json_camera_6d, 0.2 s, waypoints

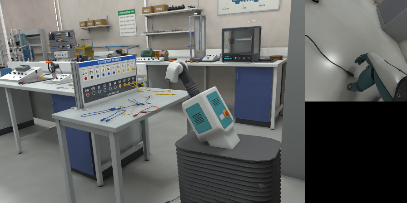R 408 727 1940, -1 98 19, 78 -11 62, 76, tips 15 3 125, 24 92 126, 6 95 125, -10 40 66, -22 39 60. Base. Camera 1256, -6 -97 -25
{"arm": {"position": [0.408, 0.727, 1.940], "rotation": [-0.631, -0.152, 0.761, 0.776, -0.112, 0.621], "gripper": 0.076, "thumb": [0.015, 0.003, 0.125], "index": [0.024, 0.092, 0.126], "middle": [0.006, 0.095, 0.125], "ring": [-0.010, 0.040, 0.066], "little": [-0.022, 0.039, 0.060]}, "base": [0.000, 0.000, 0.000]}

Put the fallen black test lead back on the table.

{"arm": {"position": [0.408, 0.731, 1.941], "rotation": [-0.631, -0.152, 0.761, 0.776, -0.112, 0.621], "gripper": 0.061, "thumb": [0.015, 0.012, 0.125], "index": [0.024, 0.084, 0.126], "middle": [0.006, 0.083, 0.125], "ring": [-0.010, 0.040, 0.066], "little": [-0.021, 0.039, 0.060]}, "base": [0.000, 0.000, 0.000]}
